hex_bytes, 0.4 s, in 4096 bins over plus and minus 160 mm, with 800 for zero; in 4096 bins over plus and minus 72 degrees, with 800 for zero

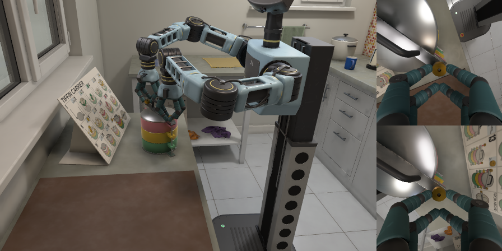R -157 459 1193, 0 100 0, -95 0 31, 21, tips 18 -19 130, 19 18 131, -19 6 127, -19 -6 127. L -56 458 1004, 0 100 0, 95 0 -32, 21, tips 19 18 130, 19 -19 130, -19 -7 127, -19 7 127. Base. Camera 636, 1 44 90, 100 -2 0

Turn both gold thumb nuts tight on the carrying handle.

8578AA80280180325DC928007D880780083880E80082380E8007DD80E84E8AA7FF80280325CC548018318098007BD80D8007D280A80082E80A800800800
